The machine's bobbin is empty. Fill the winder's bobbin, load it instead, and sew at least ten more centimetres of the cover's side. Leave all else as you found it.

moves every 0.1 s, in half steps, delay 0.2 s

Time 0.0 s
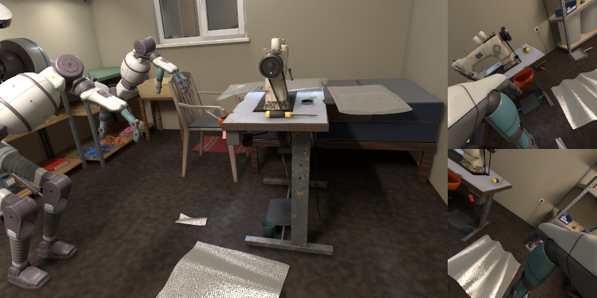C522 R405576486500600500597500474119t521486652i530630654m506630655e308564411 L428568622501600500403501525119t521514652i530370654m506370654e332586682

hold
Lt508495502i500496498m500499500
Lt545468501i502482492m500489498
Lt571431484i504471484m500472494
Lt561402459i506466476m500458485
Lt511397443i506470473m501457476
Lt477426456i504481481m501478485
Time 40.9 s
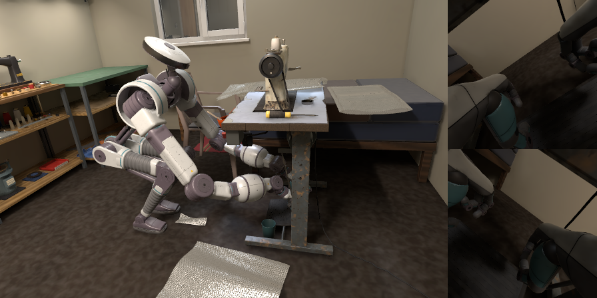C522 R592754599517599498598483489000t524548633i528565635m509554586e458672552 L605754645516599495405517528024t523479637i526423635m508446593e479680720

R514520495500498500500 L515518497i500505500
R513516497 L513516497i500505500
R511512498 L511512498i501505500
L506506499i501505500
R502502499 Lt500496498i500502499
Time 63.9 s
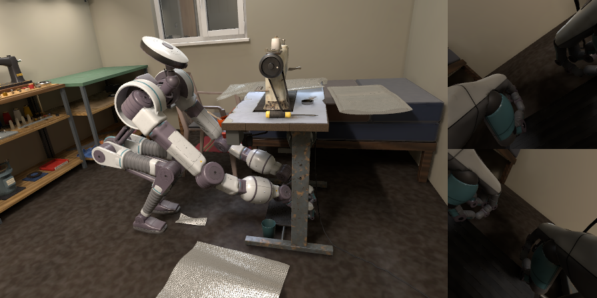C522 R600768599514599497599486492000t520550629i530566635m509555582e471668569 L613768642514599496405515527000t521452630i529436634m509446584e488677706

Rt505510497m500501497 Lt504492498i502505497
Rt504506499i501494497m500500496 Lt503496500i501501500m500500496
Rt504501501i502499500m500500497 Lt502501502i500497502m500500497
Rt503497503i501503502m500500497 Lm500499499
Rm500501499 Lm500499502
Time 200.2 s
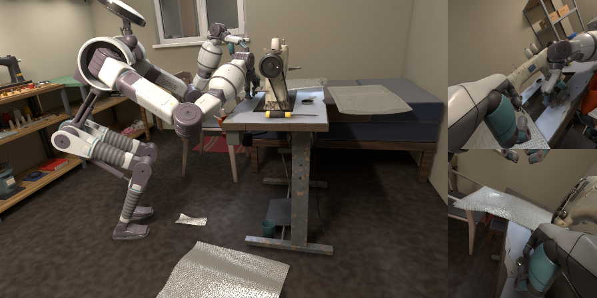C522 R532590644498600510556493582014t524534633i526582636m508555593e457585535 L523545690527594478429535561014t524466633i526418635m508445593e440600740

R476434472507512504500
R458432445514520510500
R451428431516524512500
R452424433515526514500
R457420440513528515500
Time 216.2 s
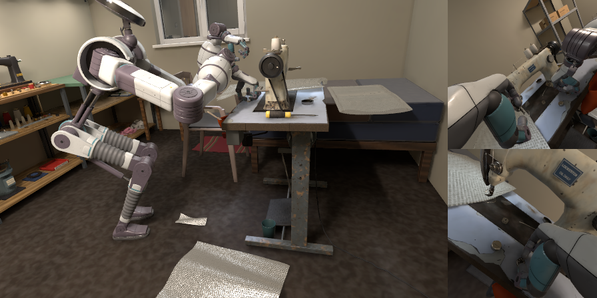C522 R527590625500600500598500481006t524537633i527570636m509556580e461565525 L523545690527594478429535561014t524466633i526418635m508445593e440600740

Rt501505498
hold
Rt501504499i501496498
R500504500
R500510502500500498500m500500501
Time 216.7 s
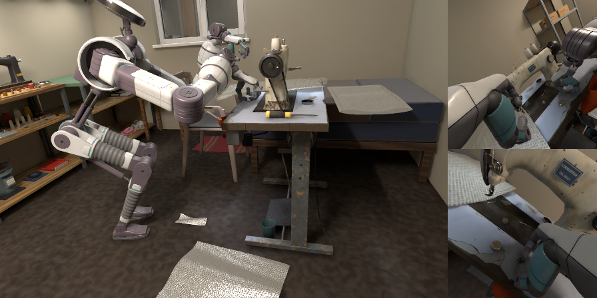C522 R527590625500600500598500481006t525537633i527570636m509556579e461565525 L523545690527594478429535561014t524466633i526418635m508445593e440600740

R500500500500500500500t500505498i500495498
Ri501495497
Rm500500499
Rt501505498
hold
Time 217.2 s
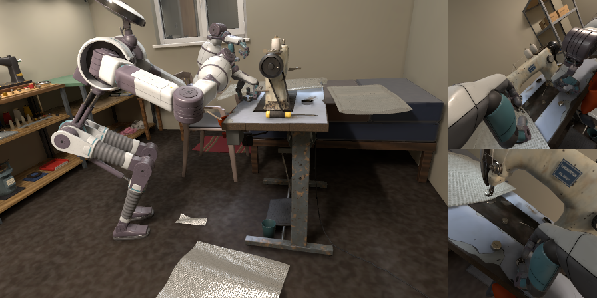C522 R527590625500600500598500481006t524537633i527570636m509556579e461566525 L523545690527594478429535561014t524466633i526418635m508445593e440600740

hold
Rt500504498i500496498
R500504500
R500508500500500498500m500500501
R500500500500500500500
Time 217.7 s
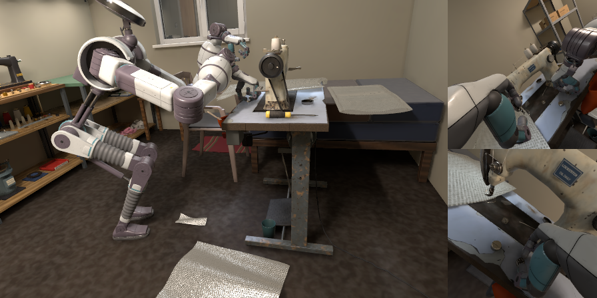C522 R527590625500600500598500481006t525537633i527570636m509556578e461566526 L523545690527594478429535561014t524466633i526418635m508445593e440600740

Rt501505498i501495497
hold
Rm500500499
hold
hold
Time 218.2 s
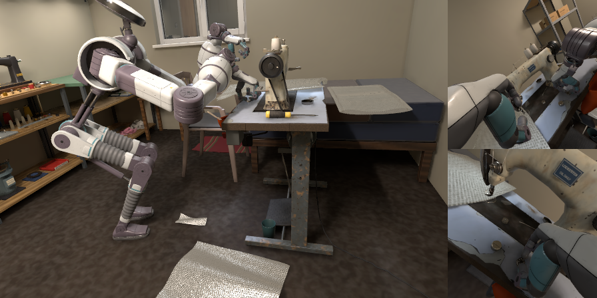C522 R527591625500600500598500481006t525537633i527570635m509556579e461566526 L523545690527594478429535561014t524466633i526418635m508445593e440600740

Rt501504498i501495498
R500504500i501496499
R500508500m500500501
R500500500i501495498
hold
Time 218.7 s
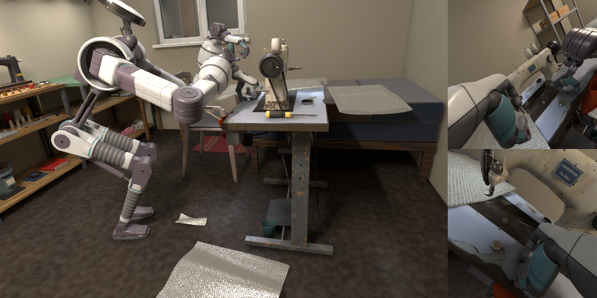C522 R527591625500600500598500481006t525537633i527571636m509556579e461566525 L523545690527594478429535561014t524466633i526418635m508445593e440600740

Rt500504498
Rm500500499
hold
hold
Rt500504499i500496498
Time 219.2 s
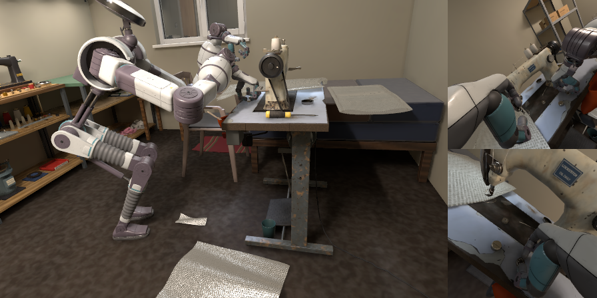C522 R527590625500600500598500481006t525537633i527570636m509556578e461566526 L523545690527594478429535561014t524466633i526418635m508445593e440600740

Rt500501499i500498499
Rt500499500i500501500
hold
Rt500499500i500502500
Rt500498500i500503500m500500502
Rt500496500i499508500m500499507
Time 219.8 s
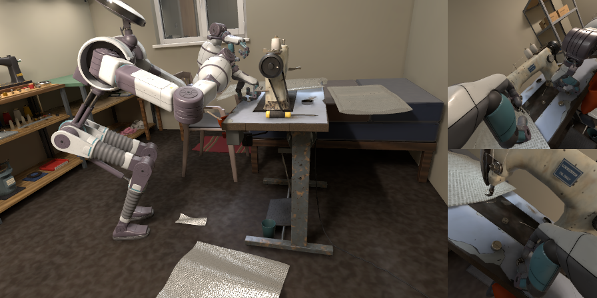C522 R527591625500600500598500481007t525536633i527571636m509556578e461566526 L523545690527594478429535561014t524466633i526418635m508445593e440600740

Rt500494501i499510500m500498509
Rt500497500m500499509
Rt499500500m500500507
Rt499502500
Rt499503500
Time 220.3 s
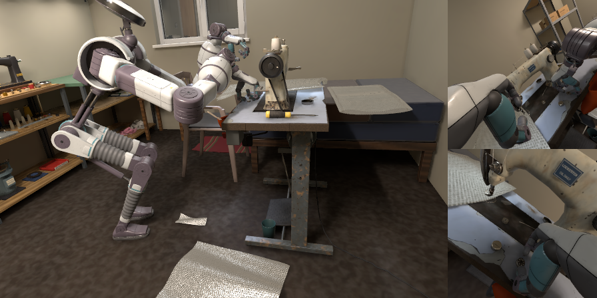C522 R527591625500600500598500481017t525531634i526582636m509554589e461566526 L523545690527594478429535561014t524466633i526418635m508445593e440600740

Rt500502500m500500501
Rm500500501
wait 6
R500484500
R499468504500502498500
R496460524502510499500
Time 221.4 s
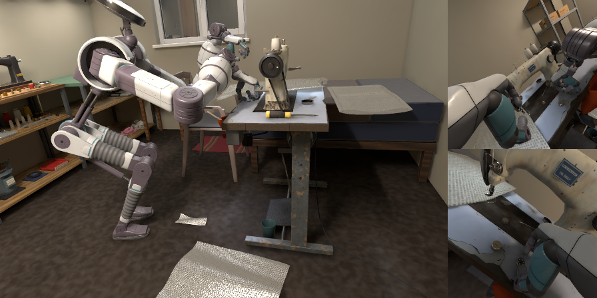C522 R527590625500600500598500481015t524534634i526582636m509554593e461566526 L523545690527594478429535561014t524466633i526418635m508445593e440600740

R493466548503520497500
R492476566501528496500e546488575
R492484568501530494500e549466571
R492488560501526496500e542454557
R494494544501520496500e531458542
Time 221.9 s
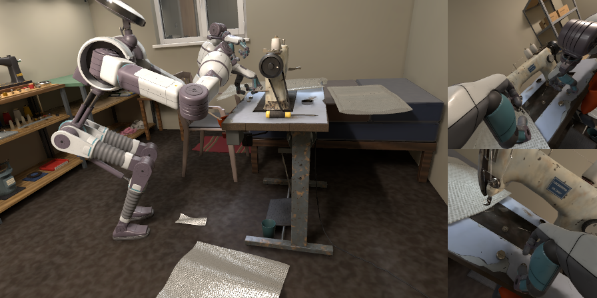C522 R526582636503600502593498464015t524534634i526582636m509554593e470562539 L524545690527594478429535561014t524466633i526418635m508445593e440600740

R498496524e517474523
Re506488508
R500500500
hold
hold
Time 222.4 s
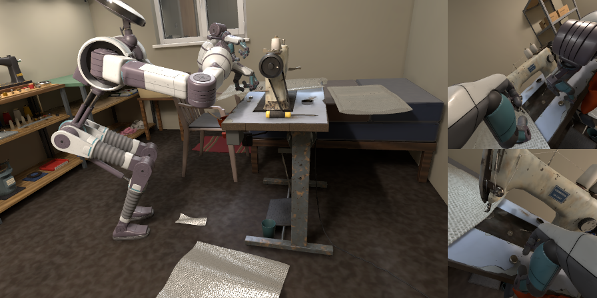C522 R525581642505600502590496456015t524534634i526582636m509554593e474556544 L523545690527594478429535561014t524466633i526418635m508445593e440600740

R493482488507496498500e493480470
R486460472515492495500e482462438
R478434454524488493500e465462407
R472420444529486492500e450476398
R471412440531486489500e438484391
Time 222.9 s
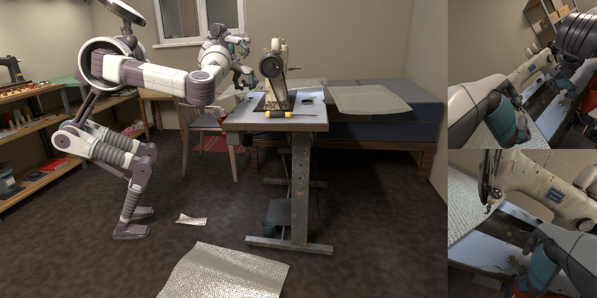C522 R524576639507599508591497459015t524534634i526582636m509554593e471551534 L524545690527594477429535561014t524466633i526418635m508445593e440600740

R473412440533486489500e431486393 L500502498
R476412439531486491500 L502516484501496502500
R476412437531486491500 L504532464503494503500
R478412437529490490500e425498416 L506550440504488507500
R485414435527492492500 L507562426506482510500
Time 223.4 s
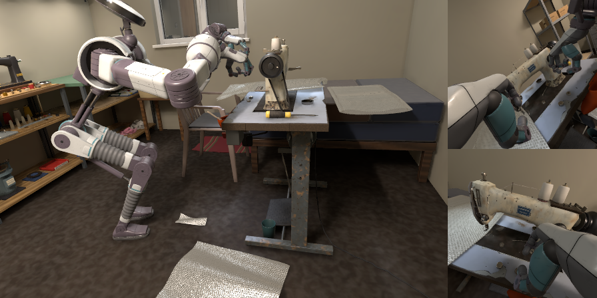C522 R517554626513593534595498470015t524534634i526582636m509554593e454547509 L524547688526594478428534560014t524466633i526418635m508445593e439601738

R493414437524496493500 L507568417507476512500
R506414433520500494500 L509570420509472514500
R528424435515504497500 L507568417508472516500
R549436434512504501500 L507568417508472516500e509504461
R560448428516500502500 L509570418508472516500e515494473
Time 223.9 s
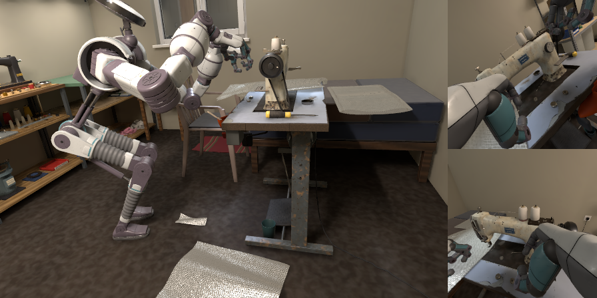C522 R515532610518583553596497473015t524534634i526582636m509554593e439543494 L525563670519597488415523547014t524466633i526418635m508445593e439607728

R560454420521496499500 L508568422510472519500e523482483
R558462413528494496500 L506556432508476516500e525476491
R555468408534494494500 L504538448505482512500e524472502
R555480406537498492500 L502522474503490505500e513482505
R556492411535502492500 L500508492
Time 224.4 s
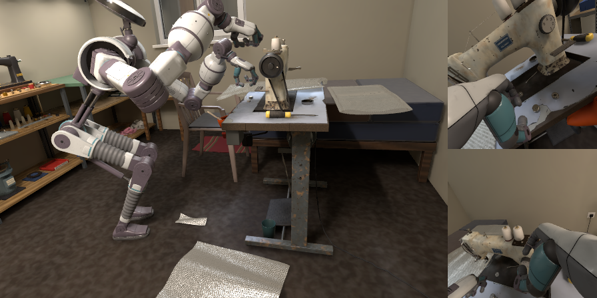C522 R529519591516573567597501475015t524534634i526582636m509554593e428543487 L527579651506600498404506527014t524466633i526418635m508445593e444602724

R549502425527506490500 L500500500
R538508445518510492500
R522506470512508495500
hold
hold
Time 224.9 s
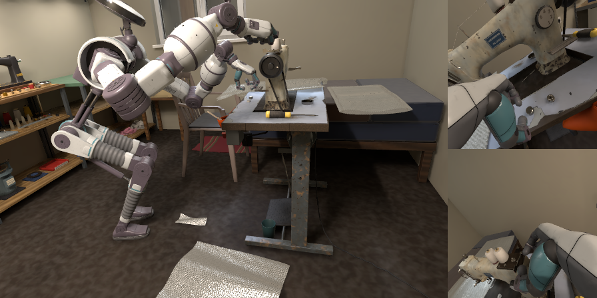C522 R541517573523554581596501473015t524534634i526582636m509554593e418545481 L527581649505600499403505524014t524466633i526418635m508445593e445602724

hold
hold
hold
Ri499501500
Rt516506503i499511504m500500507
Rt544528499i500545509m498514539
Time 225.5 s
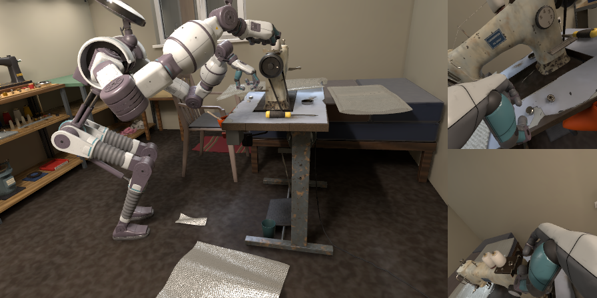C522 R542517573524552582596501472015t524534634i526583636m509554593e418545481 L527581649505600499403505524014t524466633i526418635m508445593e445602724

Rt557550486i503573497m496566561
Rt542566468i509569484m498619531
Rt507566459i511545476m500615488
Rt485547467i509518487
Rt490521482i504506495m501513490
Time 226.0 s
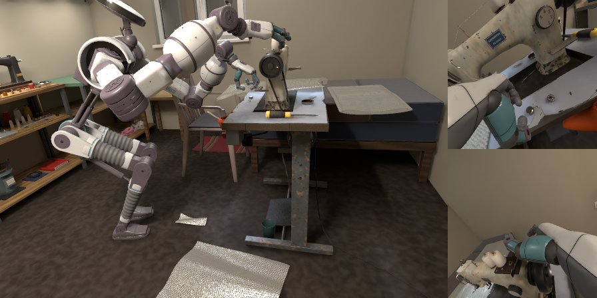C522 R542517573524553582596501472043t590605607i533669628m505668644e418545481 L527581649505600499403505524014t524466633i526418635m508445593e445602724

Rt494504499i497488512m500490508
Rt498483512i489453531m499443525
Rt487465518i489415533m500392501
Rt474451511i494412517m502394459
Rt461447498i500435500m503437443
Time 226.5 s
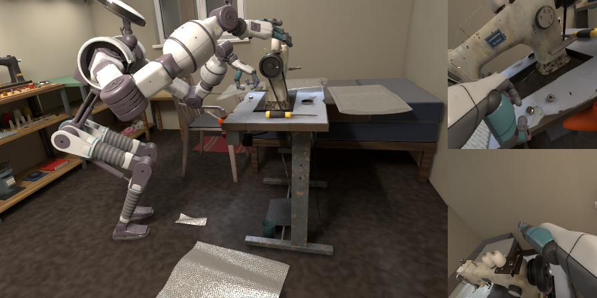C522 R542517573524553582596501472000t571609605i526626654m505617654e418545481 L527581649505600499403505524014t524466633i526418635m508445593e445602724

Rt471464493i501469495m502481464
Rt483481495m501496489
Rt491496495i501494498m501499493
Rt497498498i501494498m500500495 L502504499
Rt498499498i501495498 L515518487500500502500
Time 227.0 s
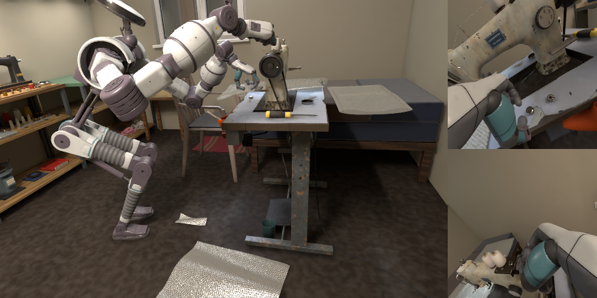C522 R542517573524553582596500472000t532556603i526562654m509554596e418545481 L527581649505600499403505524014t524466633i526418635m508445593e445602724

Ri500499500 L526532477
Rt499500498i500499500 L521538480
L511532490
Ri500499500 L502518499
hold
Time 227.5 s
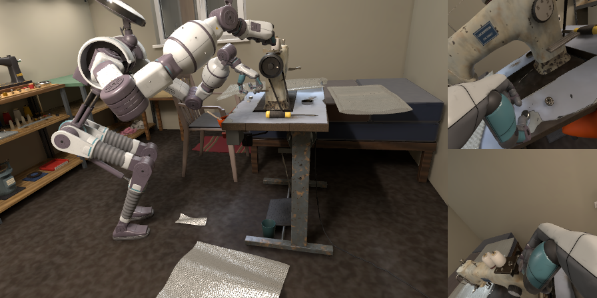C522 R542517573524553582596501472000t530555600i526560654m508555593e418545481 L531587645503600499403504524014t524466633i526418635m508445593e444604722

L500500500
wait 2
L500502502
L500506502
L500512500
L498514500
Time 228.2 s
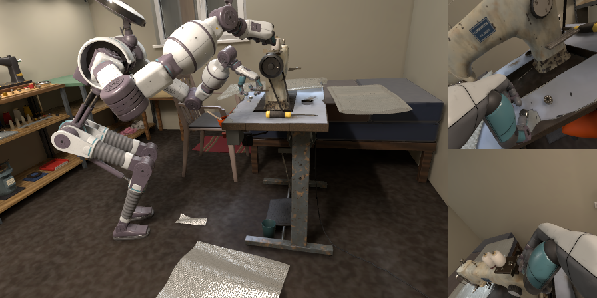C522 R542517573524553582596501472000t530554600i526560654m508555593e418545481 L531588645504600499403504524014t524466633i526418635m508445593e444604722

L498514500
L500512500
L500512500
L500512500
L500510500502500499500
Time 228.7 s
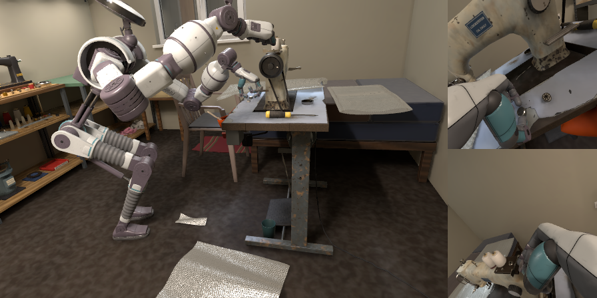C522 R542517573524553582596501472000t530554600i526560654m508555593e418545481 L531591645504600499403504524014t524466633i526418635m508445593e442606722

L500500500500500500500
hold
hold
hold
hold
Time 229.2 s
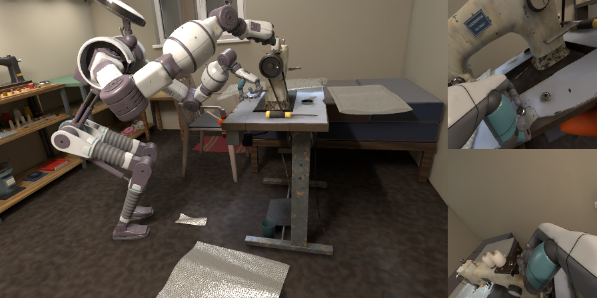C522 R542517573524553582596501472000t530554600i526560654m508555593e418545481 L530592645504600499403504524014t524466633i526418635m508445593e442606722

hold
L504496501502500499500
L506490499
hold
hold
hold
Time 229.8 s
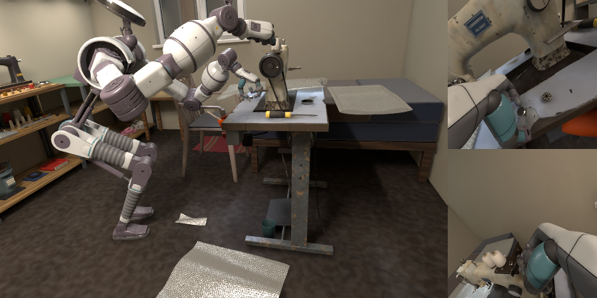C522 R542517573524553582596501472000t530554600i526560654m508555593e418545481 L531590645505600500403505524014t524466633i526418635m508445593e443605722

hold
Lt500496500i500503500
Lt500495500i501505500
hold
Li501505500
Lt500503500i500501500
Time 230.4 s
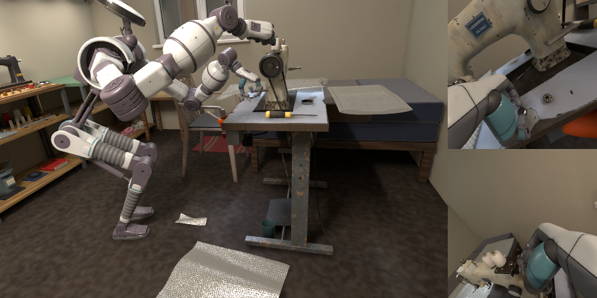C522 R542517573524553582596501472000t530554600i526560654m508555593e418545481 L531590645505600500403505524008t524462633i526421635m508445593e443605722

Lt500501499i500502499m500500498
Lt500499499m501501496
Lt500497499i500503499
Lt500497499i500503499m500500496
Lm500500496
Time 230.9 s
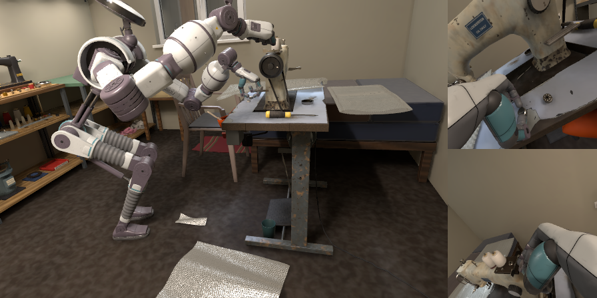C522 R542517573524553582596501472000t530554600i526560654m508555593e418545481 L531590645505600500403505524007t524463633i526424635m509446589e443605722

Lm500500496
Lt501497499m500500497
Li501503499m500499498
hold
hold
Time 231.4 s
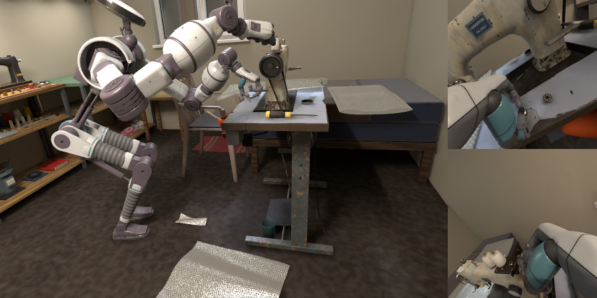C522 R542517573524553582596500472000t530554600i526560654m508555593e418545481 L531590645505600500403505524007t524462633i527424635m509445584e443605722

hold
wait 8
L500496500
L500492500
L500482500
L500476500t500496499i500503499m500500499
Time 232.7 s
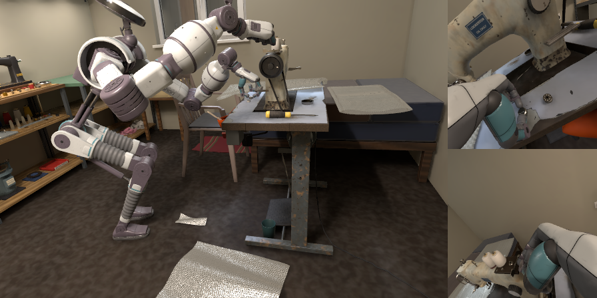C522 R542517573524553582596501472000t530554600i526560654m508555593e418545481 L531590645505600500403505524007t524462633i527424635m509445584e443605722

L500480500t500495499i500504499m500500497
Lm500500497
Li501505498m500499497
Lt501495498
Lm500500498
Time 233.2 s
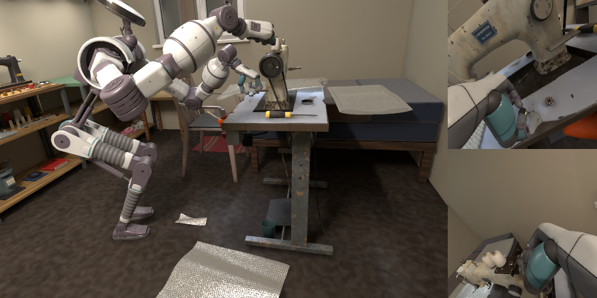C522 R542517573524553582596500472000t530554600i526560654m508555593e418545481 L531586645505600500403505524007t524462633i526424635m509445581e445603721

L501488496499504498500
L499466487497512495500e517472523
L497436477496520491500e529450532
L494410472495524488500e535446519
L491394467495524488500
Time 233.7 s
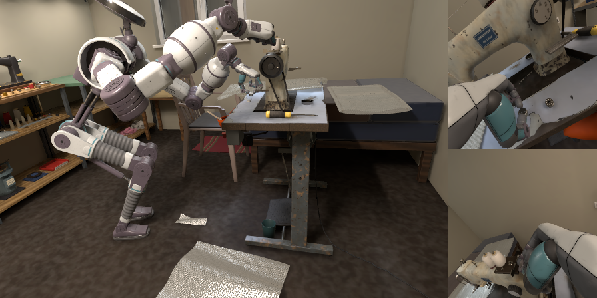C522 R542517573524553582596501472000t530554600i526560654m508555593e418546481 L531582644507600498405507529007t524462633i527424635m509445579e448598725

L489388469494522490500
L489386467494518492500e544430496
L489388467495512495500e548414505
L493390461497508495500e550398508
L493396451497506497500e548394499
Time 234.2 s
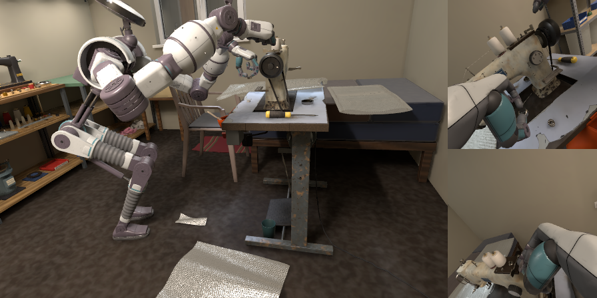C522 R542517573524552582596501472000t530554600i526560654m508555593e418545481 L529555635515599492413517546007t524462633i527424635m509445579e458582724

L498400440e548378499
L503410429e545368494
L511420420e539366483
L517430412e535382459
L527442404500500502500e529410431
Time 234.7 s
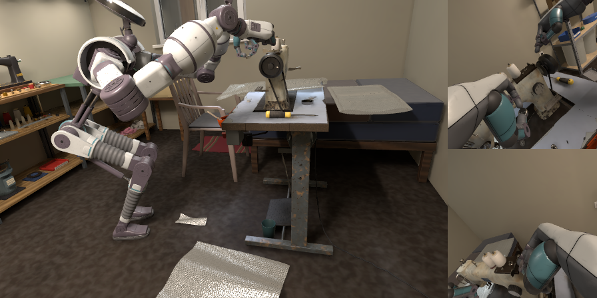C522 R542517573524553582596501472000t530554600i526560654m508555593e418545481 L528531621516598491414518548007t524462633i527424635m509445579e470551722

L538456400503502505500e527428406
L556470404504500507500
L574486415506498510500
L581498437505496512500e506438415
L576510467505496512500e501430451
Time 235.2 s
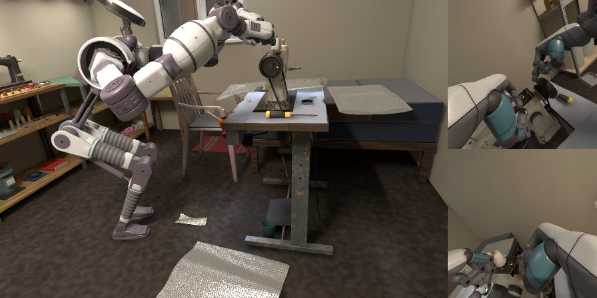C522 R542517573524553582596501472000t530554600i526560654m508555593e418546481 L538519597511599494414513549007t524462633i527424635m509445579e476531700

L556510491504496507500e498442483
L528508503e498476500
Le499498506
hold
hold
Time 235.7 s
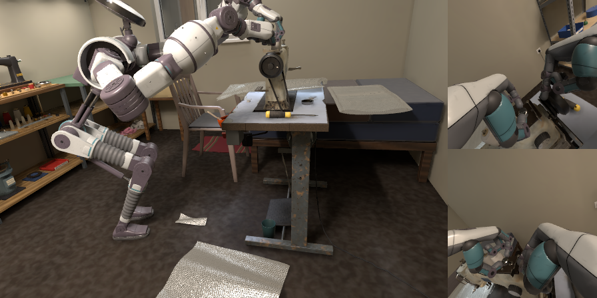C522 R542517573524553582596501472000t530554600i526560654m508555593e418545481 L551520591503600499412504547007t524462633i527424635m509445579e476520693

hold
hold
L502500499
hold
hold
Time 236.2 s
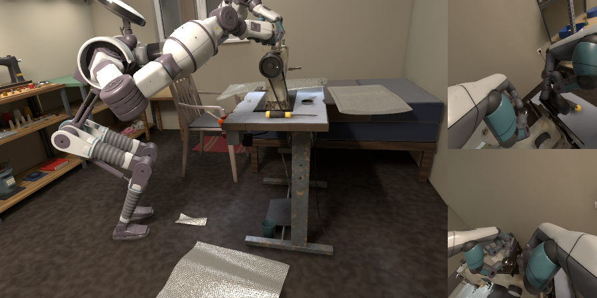C522 R542517573524553582596501472000t530554600i526560654m508555593e418545481 L551520591504600498412504547007t524462633i527424635m509445579e476520693

hold
L509506498e500494500
L517512498e500490502
L518516500e498490508
L512514501e501488506
L506508501
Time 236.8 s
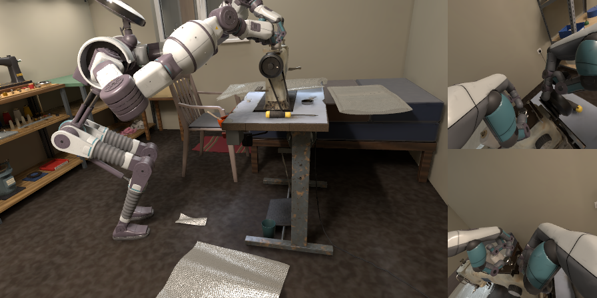C522 R542517573524553582596501472000t530554600i526560654m508555593e418545481 L553522590504600498412504547007t524462633i527424635m509445579e476519693

hold
hold
hold
hold
L500500502
L499502504
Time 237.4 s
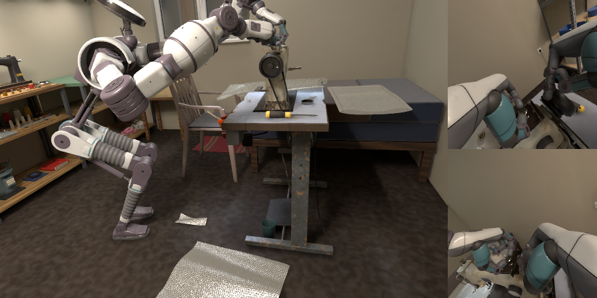C522 R542517573524553582596500472000t530554600i526560654m508555593e418546481 L554523591504600498412504547007t524462633i527424635m509445579e476518694

hold
hold
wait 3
L500502502
L500504502
L502506500
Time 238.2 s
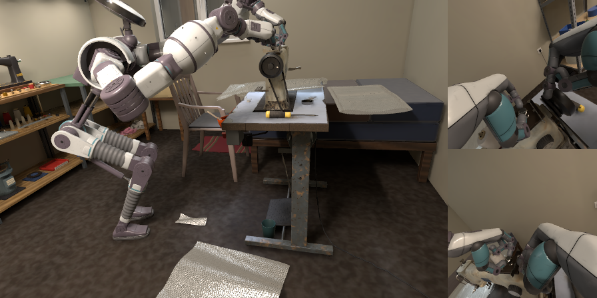C522 R542517573524553582596501472000t530554600i526560654m508555593e418546481 L554523591504600498412504547007t524462633i527424635m509445579e476518695

L500506500
L500500500
hold
hold
hold
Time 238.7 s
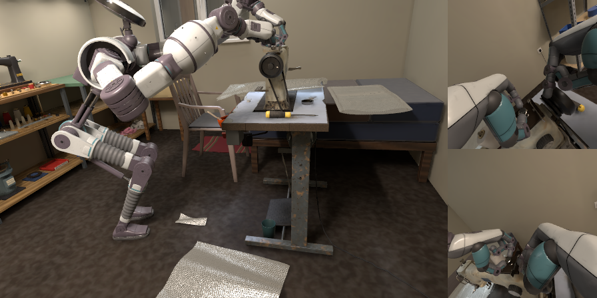C522 R542517573524553582596501472000t530554600i526560654m508555593e418546481 L554524591504600498412504547007t525462633i527424635m509445579e476519695

hold
hold
L500502500
L500502500498498501500
L500502500
L500502500500500500500
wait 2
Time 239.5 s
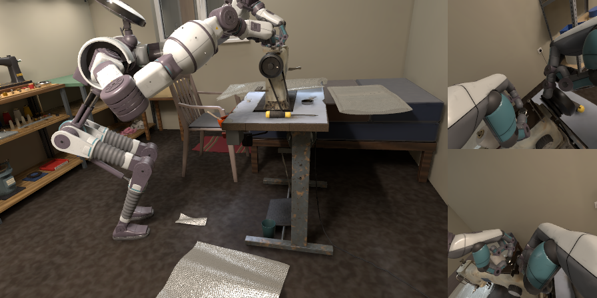C522 R542517573524553582596501472000t530554600i526560654m508555593e418546481 L554524591503600497412504546007t525462633i527424635m509445578e476519695

hold
hold
L500502500
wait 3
L500504500
hold
L500504500
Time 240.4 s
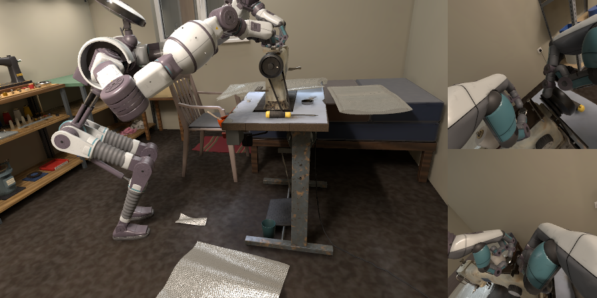C522 R542517573524553582596500472000t530554600i526560654m508555593e418546481 L554525591504600498412504547007t524462633i527424635m509445578e476520695

hold
hold
L500502500
L500504500
hold
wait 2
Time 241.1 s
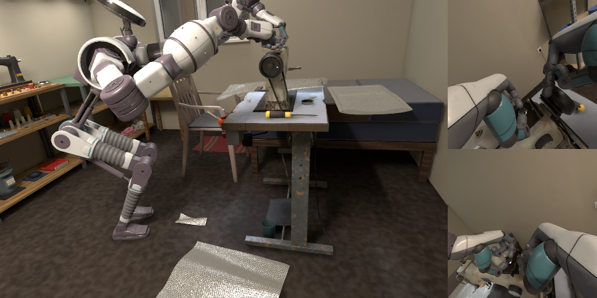C522 R542517573524553582596501472000t530554600i526560654m508555593e418546481 L554526591504600498412504547007t524462633i527424635m509445578e476520695

L500502500
L500504500
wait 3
L500502500
L500504500
hold
